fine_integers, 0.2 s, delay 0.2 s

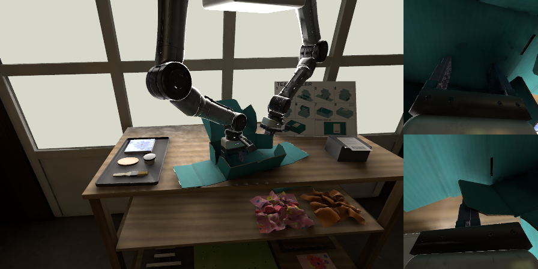R -1 -153 43, 4 25 -97, 17 95 26, 0. L -27 71 16, -7 1 -100, 18 98 0, 70. Base. Camera -580 548 480, 78 -46 -43, -51 -86 -2
-126,-15258,4328,2782,30831,4023,0,-2708,7096,1606,-2790,-30536,-116,6983,0,0,0

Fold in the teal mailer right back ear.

-4398,-10034,4193,2799,30812,4014,48,-2719,7182,842,-2777,-30429,-188,7001,-8,-9,0
